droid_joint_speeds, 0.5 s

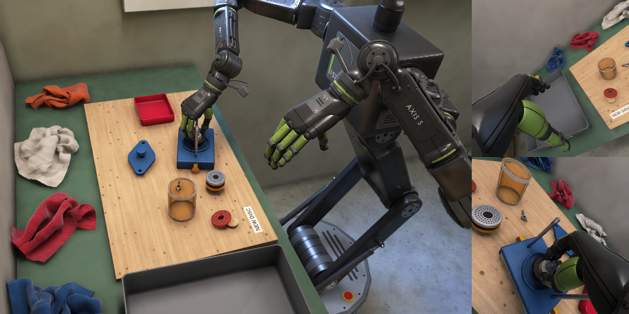R joints 93 45 -111 119 44 -55 73, 471 -117 90, 2 1 -100, 95 32 2, 21, tips 15 29 124, 24 64 125, 6 66 125, -10 40 63, -21 39 57. L joints 95 70 -52 121 85 -102 47, 400 303 372, 0 0 -100, -100 0 0, 96, tips 15 12 123, 21 -106 124, 4 -106 125, -13 -107 122, -28 -104 102. Torso joints 460. Base. Camera 778 849 926, -31 -67 -67, -94 34 9

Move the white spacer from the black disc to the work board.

[0.16, 0.04, 0.08, 0.06, 0.24, -0.08, -0.12, 0.93, 0.000, 0.000, 0.000, 0.000, -0.002, -0.002, 0.000, 0.000, 0.000, 0.000, 0.001, -0.008, -0.001, 0.001, -0.005, 0.00, 0.00, 0.00, 0.00, 0.00, 0.00, 0.00, 0.00, 0.000, 0.000, 0.000, 0.000, 0.000, 0.000, 0.000, 0.000, 0.000, 0.000, 0.000, 0.000, 0.000, 0.000, 0.000, 0.000, 0.000, 0.000, 0.000]
